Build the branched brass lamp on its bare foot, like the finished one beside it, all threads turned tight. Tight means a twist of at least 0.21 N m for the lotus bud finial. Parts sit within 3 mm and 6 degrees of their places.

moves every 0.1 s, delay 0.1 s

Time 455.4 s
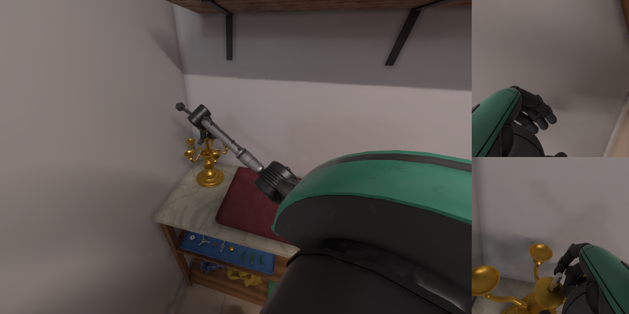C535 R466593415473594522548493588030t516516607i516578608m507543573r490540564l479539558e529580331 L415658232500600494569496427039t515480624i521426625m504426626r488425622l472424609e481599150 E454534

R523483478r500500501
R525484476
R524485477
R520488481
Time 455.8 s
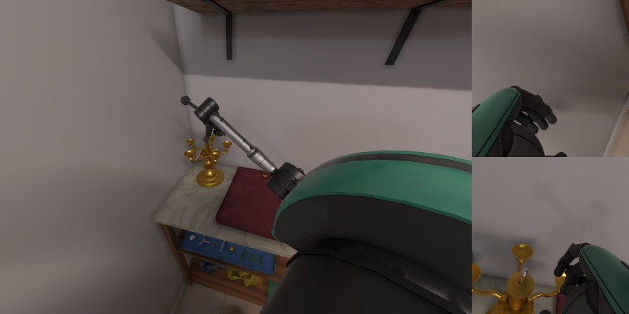C535 R475585407473594522548493588030t516516607i516578608m507544574r490540566l478539559e539581331 L415657232500600494569496427039t515480624i521426625m504426626r488425622l472424609e481598150 E454534

R515492486
R508496493
R502498498
hold
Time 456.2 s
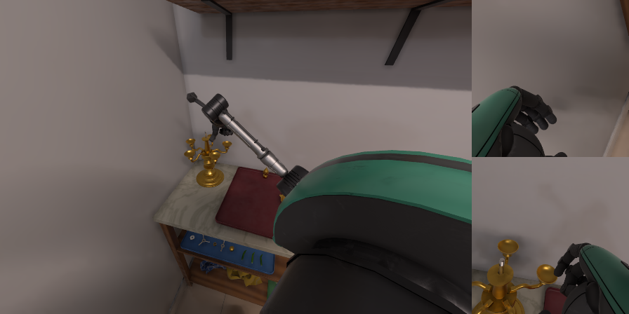C535 R481581401473594522548493588030t516516607i516578608m507544574r490540566l478539559e545582330 L415657232500600494569496427039t515480624i521426625m504426626r488425622l472424609e481598150 E454534

hold
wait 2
Rt500500501i500501502m500500501
Rt501496508i500506510m499500512
Rt503487515i502517516m498514535
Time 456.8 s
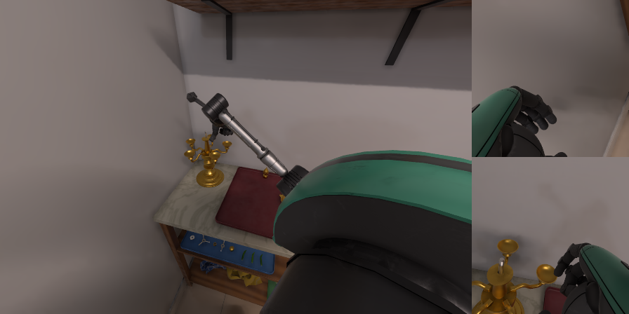C535 R481581401473594522548493588030t516516607i516579608m507544574r490540566l478539559e545582330 L415657232500600494569496427039t515480624i521426625m504426626r488425622l472424609e481598150 E454534

Rt498478514i505521513m499537546
Rt498478507i507517505m501557534
Rt499487501m502547514
Rt500495500i503503500m501527502
